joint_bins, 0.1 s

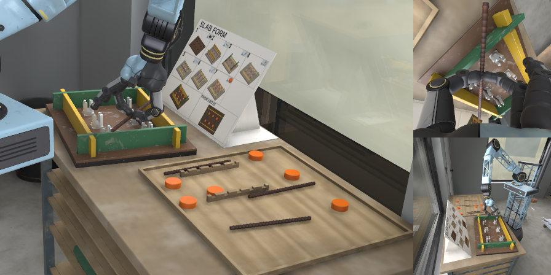R joints 23 51 44 112 -29 33 -79, 637 185 905, -9 28 -96, -38 88 29, 1, tips 0 -14 158, 30 95 176, 0 11 161, -30 94 176. Torso joints 570. Camera -492 -1059 1556, 70 60 -39, 67 -74 6

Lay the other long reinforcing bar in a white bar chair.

125 131 131 124 126 135 120 0 128 128 128 128 128 128 128 128 128 128 128 128 128
